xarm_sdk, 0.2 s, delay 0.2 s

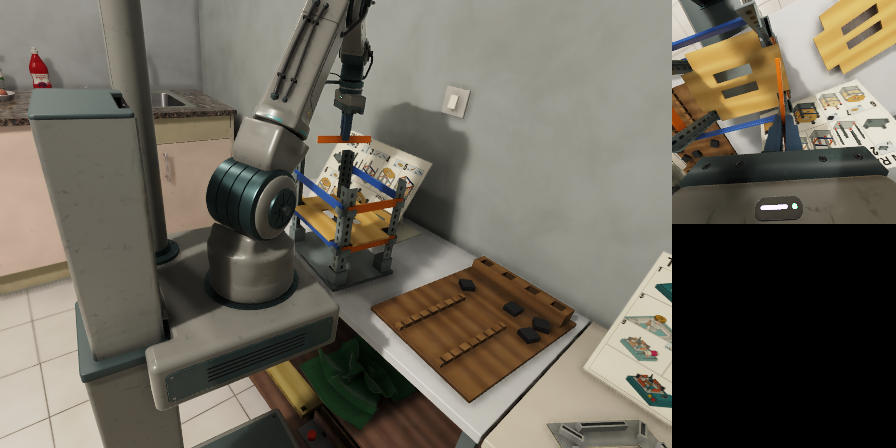R 483 359 327, 0 -1 -100, 20 98 -1, 4. Base. Camera -148 -513 604, 52 71 -47, 83 -54 11
arm.set_servo_cartesian([483.5, 358.9, 326.8, -179.6, 0.3, 168.6])
arm.set_gripper_position(30)
base.move(0.0, 0.0, 0.0)

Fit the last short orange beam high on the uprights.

arm.set_servo_cartesian([427.4, 386.8, 287.7, -180.1, 0.4, 178.6])
arm.set_gripper_position(0)
